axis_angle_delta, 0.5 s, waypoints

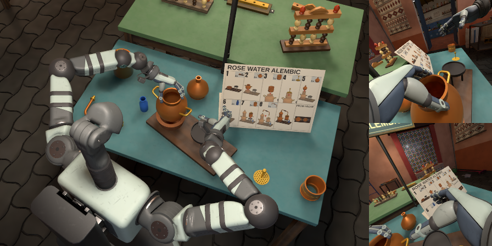R 502 -108 287, 48 79 -38, 84 -54 -3, 81, tips 13 -10 103, 18 89 104, 3 90 105, -11 90 102. L 520 94 195, -33 -46 -82, -69 72 -12, 72, tips 14 2 105, 19 -83 105, 2 -83 106, -13 -80 103. Base. Camera -186 -435 1427, 44 29 -85, 57 -82 1

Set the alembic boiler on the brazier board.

right rotation: 0.17 -0.97 -0.18 0.1
left position: -0.6 0.0 0.1; rotation: 0.00 0.04 -1.00 1.5; gripper: 5.8; thumb: -0.2 -3.7 -0.1; index: -0.1 1.5 0.2; middle: 0.2 1.5 0.0; ring: 0.2 1.8 0.0
